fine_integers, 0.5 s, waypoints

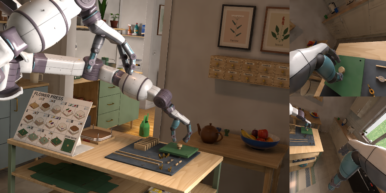R 392 -514 533, 1 -1 -100, 100 0 1, 119, tips 21 -14 152, 30 130 154, 6 130 155. L 962 35 90, 0 0 -100, -100 6 0, 42, tips 21 -27 153, 34 -89 155, 9 -89 155. Base. Camera 68 -1783 687, 34 92 -18, 94 -33 8
39242,-51390,53261,22108,22125,-3,11900,2134,-1365,15189,2992,12963,15359,578,13028,15450,96230,3543,8978,-21481,22916,35,4214,2148,-2668,15342,3400,-8910,15500,912,-8934,15457,0,0,0

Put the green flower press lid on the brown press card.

39262,-51409,53226,22113,22129,-4,11900,2124,-1353,15192,2996,12954,15362,572,13023,15453,96395,3422,5668,-21497,22915,24,4244,2179,-2633,15325,3403,-8902,15502,909,-8953,15463,-7,5,0
